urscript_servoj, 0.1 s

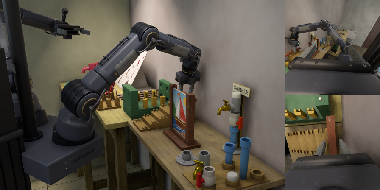R joints 8 49 -11 56 6 63 105, 649 -315 141, 20 23 -95, 83 -56 4, 46. L joints 14 8 11 101 59 100 76, 342 94 456, -27 -96 -7, -96 26 10, 110. Torso joints 508. Base. Camera -634 -981 592, 77 56 -30, 58 -81 -3
servoj([0.1343, 0.8569, -0.1954, 0.9773, 0.1051, 1.0913, 1.8396]) # right
rq_move(149) # right
servoj([0.2519, 0.1364, 0.1872, 1.7664, 1.0381, 1.7463, 1.3234]) # left
rq_move(0) # left
set_torso([0.508])
set_base([0.000, 0.000, 0.0000])

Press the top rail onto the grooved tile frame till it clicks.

servoj([0.1412, 0.8692, -0.1952, 0.9918, 0.1080, 1.0646, 1.8317]) # right
set_base([0.000, 0.000, 0.0001])
